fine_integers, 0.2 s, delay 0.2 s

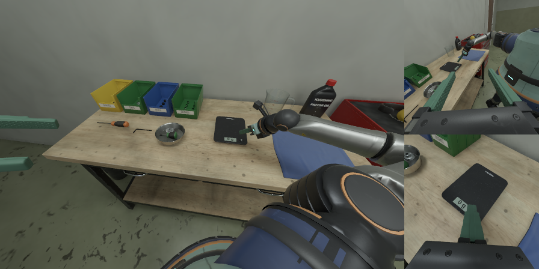R 367 -475 84, 66 -11 -75, -18 -98 -1, 0. L 382 75 351, -30 -91 -28, -95 31 0, 80. Camera 106 -49 504, 58 -43 -69, -59 -80 0
36747,-47466,8381,28743,-2614,10945,0,38173,7519,35120,11478,-15739,8573,8000

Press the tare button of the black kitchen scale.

35285,-48726,7571,28783,-2470,10960,4,38188,7515,35109,11484,-15739,8572,8000
